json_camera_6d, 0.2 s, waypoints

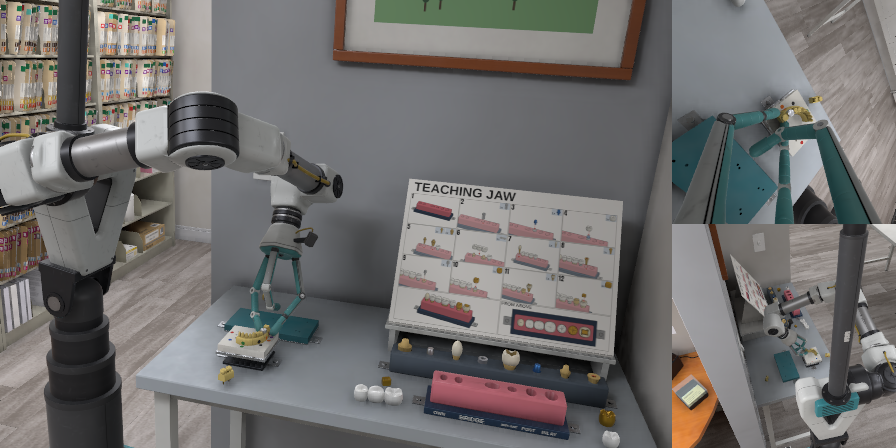R -133 196 1134, -16 94 -30, -94 -24 -25, 31, tips 0 -14 201, -35 -20 145, -10 7 200. Camera 579, 6 -96 -28
{"arm": {"position": [-0.133, 0.196, 1.134], "rotation": [0.309, -0.245, -0.919, -0.938, -0.237, -0.253], "gripper": 0.031, "thumb": [0.000, -0.014, 0.201], "index": [-0.035, -0.020, 0.145], "middle": [-0.010, 0.007, 0.200]}}

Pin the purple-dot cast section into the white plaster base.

{"arm": {"position": [-0.133, 0.196, 1.134], "rotation": [0.309, -0.245, -0.919, -0.938, -0.237, -0.253], "gripper": 0.035, "thumb": [0.000, -0.017, 0.200], "index": [-0.034, -0.020, 0.146], "middle": [-0.013, 0.009, 0.199]}}
